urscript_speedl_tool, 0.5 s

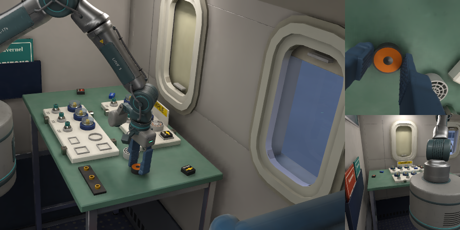R -61 734 1210, -8 99 9, -67 -12 73, 44. Base. Camera 755, 4 41 91, 100 -9 0

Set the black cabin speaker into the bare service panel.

speedl(in_tool([0.002, 0.094, -0.054, -0.01, 0.05, 0.01]), a=5)
rq_move(143)
set_base([0.000, 0.000, 0.000])
